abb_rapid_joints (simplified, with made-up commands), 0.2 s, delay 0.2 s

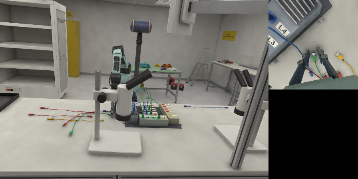R joints 19 51 16 73 -14 59 -65, 630 -100 22, -1 0 -100, 90 -43 -1, 32. Torso joints 429. Base. Camera 1801 -111 606, -94 12 -31, 10 99 8
MoveAbsJ [18.7,50.6,15.8,72.9,-14.3,58.9,-65.2], v10, fine, tool0;
g_MoveTo 31.9;
Set_torso [429.0];
Set_base [0.0,0.0,0.0];

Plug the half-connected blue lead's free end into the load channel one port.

MoveAbsJ [18.8,48.5,16.3,71.4,-13.7,62.4,-65.6], v150, fine, tool0;
g_MoveTo 36.0;
Set_base [0.0,0.1,0.0];
